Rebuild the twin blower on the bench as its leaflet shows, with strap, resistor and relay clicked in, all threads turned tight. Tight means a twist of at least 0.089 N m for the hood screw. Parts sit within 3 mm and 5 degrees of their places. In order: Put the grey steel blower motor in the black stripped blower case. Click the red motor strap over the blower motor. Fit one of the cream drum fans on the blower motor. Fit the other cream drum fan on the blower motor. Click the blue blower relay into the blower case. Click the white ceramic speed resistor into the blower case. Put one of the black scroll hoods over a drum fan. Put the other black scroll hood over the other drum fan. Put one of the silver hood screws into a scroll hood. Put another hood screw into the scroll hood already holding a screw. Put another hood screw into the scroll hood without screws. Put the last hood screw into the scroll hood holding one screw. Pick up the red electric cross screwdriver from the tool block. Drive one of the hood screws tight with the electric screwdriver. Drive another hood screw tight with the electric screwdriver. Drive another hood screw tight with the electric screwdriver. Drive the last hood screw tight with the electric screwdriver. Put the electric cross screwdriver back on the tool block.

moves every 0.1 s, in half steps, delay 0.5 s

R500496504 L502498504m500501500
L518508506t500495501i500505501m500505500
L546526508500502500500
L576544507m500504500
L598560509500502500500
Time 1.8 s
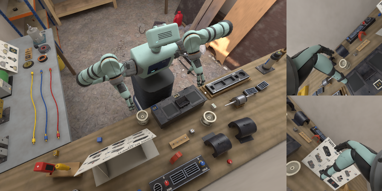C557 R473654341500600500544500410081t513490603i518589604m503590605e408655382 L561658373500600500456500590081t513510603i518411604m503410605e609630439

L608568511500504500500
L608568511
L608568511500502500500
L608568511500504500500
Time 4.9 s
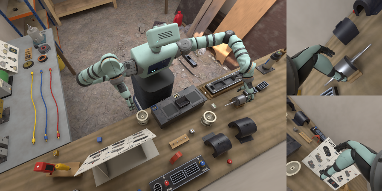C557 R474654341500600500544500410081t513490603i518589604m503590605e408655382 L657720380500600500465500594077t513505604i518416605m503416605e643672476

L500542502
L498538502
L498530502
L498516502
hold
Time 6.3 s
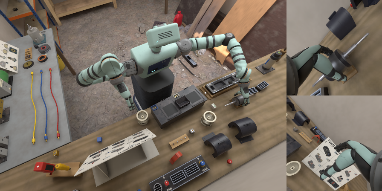C557 R474654341500600500544500410081t513490603i518589604m503590605e408655382 L658734380499600500465500594071t513502605i518419605m503418605e644677475

Lt500495500i500503500m500502500
Lt501481499i500511500m500505499
Lt502467496i499517499m500508499
L498484502t502465494i499521498m500510499
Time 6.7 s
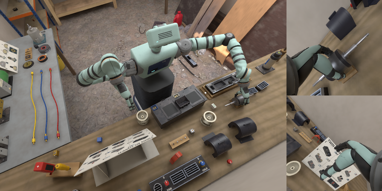C557 R474654341500600500544500410081t513490603i518589604m503590605e408655382 L658734380499600500465500594060t513497604i518425605m504425605e644677475

L498462502t502465493i499523497m500513498
L500454502t504466493
L500442500e498480498
L498446502
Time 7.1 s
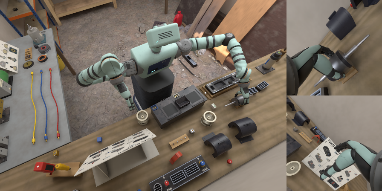C557 R474654341500600500544500410081t513490603i518589604m503590605e408655382 L658734380499600500465500594056t513495604i518427605m504426605e644677475

L496466504
hold
hold
hold
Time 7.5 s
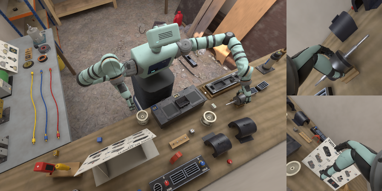C557 R474654341500600500544500410081t513490603i518589604m503590605e407654382 L658726380499600500465500594055t513494605i517426605m503426605e644674476

hold
hold
L496492502t501466493
R496498502
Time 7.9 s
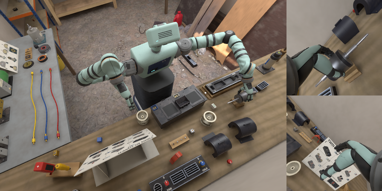C557 R474654341500600500544500410081t513490603i518589604m503590605e407654383 L658723380499600500465500594055t514494605i517426605m503426605e643673476

Re498492502 L498494500e498492492
R498500502e496486506 Le498486490
Re492480510 Le498484492
Re492476512 L498494504e498486492
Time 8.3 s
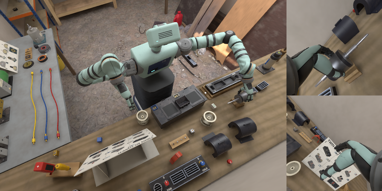C557 R474654341500600500544500410081t513490603i518589604m503590605e407654383 L658723380499600500465500594055t514494605i517426605m503426605e643673476

Re490472514 L498494504e496484490
Re490470514 Le496482490
Re490466516 Le496480488
Re490462516 Le494480488
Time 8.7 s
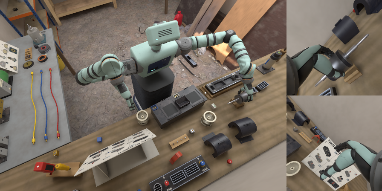C557 R474654341500600500544500410081t513490603i518589604m503590605e406652384 L658723379499600500465500594055t513494605i517426605m503426605e643670475

Re490460516 Le494480488
Re490458516 Le492478488
Re490458514 Le492478486
Re492456512 Le492480486
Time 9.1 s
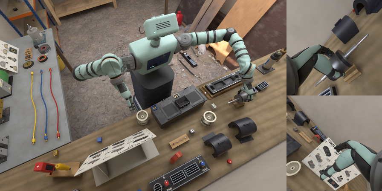C557 R474654341500600500544500410081t513490603i518589604m503590605e404647387 L658723380499600500465500594055t513494605i517426605m503426605e642667475

Re494454512 Le490480486
Re494454512 Le490480486
Re496456510 Le490482486
Re496458506 Lt501467493i500523497e490484488
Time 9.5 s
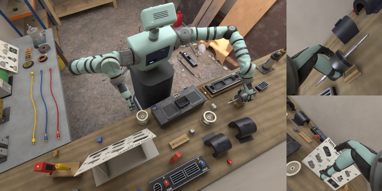C557 R474654341500600500544500410081t513490603i518589604m503590605e401639391 L658724380499600500465500594055t513494605i517426605m503426605e641662473

Re498458506 Le488482488
Re498458504 Le488482486
Re500458502 Le486484486
R496496502e500454502 Le486484486
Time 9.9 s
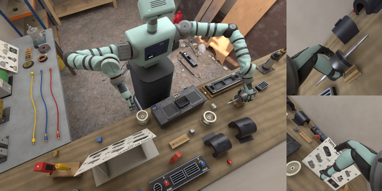C557 R474654341500600500544501410081t513490603i518589604m503590605e399627395 L658724380499600500465500594055t513494605i517426605m503426605e638656471

Re502454502 L498490502e484484486
Re502458500 Le484486486
Re502464498 Le486488488
Re504470498 Le488490490
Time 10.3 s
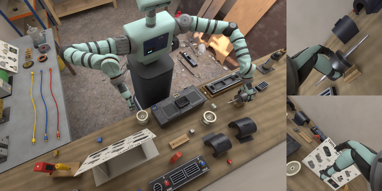C557 R474654341500600500544501410081t513490603i518589604m503590605e398618397 L658724380499600500465500594055t512494605i518427605m503426605e636652469

Re504474496 Le490492492
R498494504e502478496 L496488502e490492492
Re502482496 Le492496494
hold
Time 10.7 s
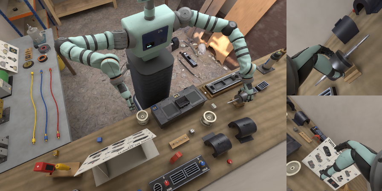C557 R474654341500600500544500410081t513490603i518589604m503590605e398611398 L658723380499600500465500594055t512494605i518427605m503426605e633650467

hold
hold
hold
hold
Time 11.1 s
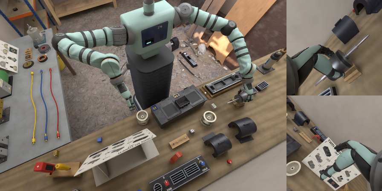C557 R474654341500600500544501410081t513490603i518589604m503590605e398604398 L658723380499600500465500594055t512494605i518427605m503426605e630648465

hold
L474466500500498498500
L446442496
L422422495500496500500
